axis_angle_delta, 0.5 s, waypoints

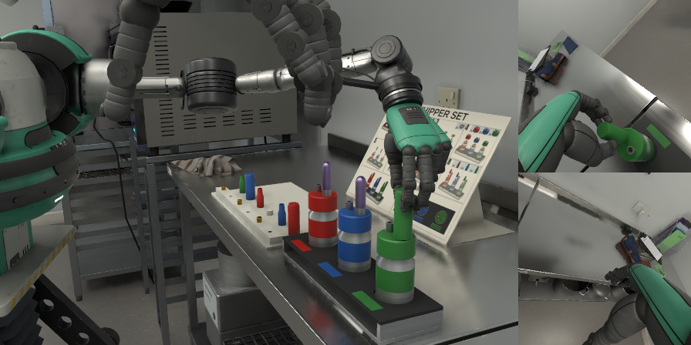R 340 -404 397, -1 0 -100, 98 -19 -1, 96, tips 15 -12 123, 21 106 124, 4 106 125, -13 107 122, -28 104 102. L 597 -9 203, 0 2 -100, -8 100 2, 25, tips 15 -27 124, 24 -67 125, 5 -67 125, -10 -42 56, -22 -42 51. Base. Camera 351 -692 426, 5 97 -25, 100 -6 -3

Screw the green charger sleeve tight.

right position: 0.0 0.1 0.0; rotation: -0.90 -0.44 -0.04 0.1
left position: -0.2 -0.2 0.2; rotation: 0.00 0.00 1.00 55.8; gripper: 3.1; thumb: 0.0 0.3 0.0; index: 0.0 -0.3 0.0; middle: 0.0 -0.2 0.0; ring: 0.0 0.1 0.6; little: 0.1 0.3 0.5
base: 0.0 0.0 0.0
